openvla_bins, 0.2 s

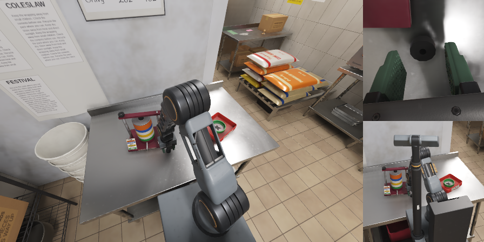R -80 161 802, 0 66 75, 94 -25 23, 48. Base. Head -18 48. Camera 747, 0 -67 -75

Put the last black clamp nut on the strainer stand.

128 135 135 128 128 128 131 128 128 128 128 128
